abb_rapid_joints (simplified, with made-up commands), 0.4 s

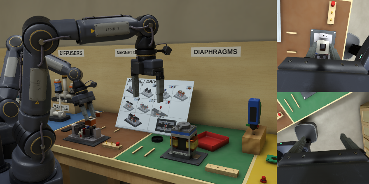R joints -4 3 -20 78 -18 93 -19, 375 -416 310, 0 0 -100, 0 -100 0, 110. L joints 16 23 37 113 -24 45 -35, 420 87 123, 12 -32 -94, -94 -35 0, 39. Torso joints 510. Base. Camera -184 -1082 499, 60 77 -20, 78 -62 -4
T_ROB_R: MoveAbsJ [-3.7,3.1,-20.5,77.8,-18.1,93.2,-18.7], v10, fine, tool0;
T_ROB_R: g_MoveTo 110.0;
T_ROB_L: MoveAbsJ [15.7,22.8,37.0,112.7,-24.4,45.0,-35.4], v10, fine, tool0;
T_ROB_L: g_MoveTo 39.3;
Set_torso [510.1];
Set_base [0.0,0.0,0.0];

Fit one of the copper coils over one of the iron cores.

T_ROB_L: MoveAbsJ [15.7,23.2,37.1,113.0,-24.7,44.7,-36.0], v20, fine, tool0;
T_ROB_L: g_MoveTo 0.0;
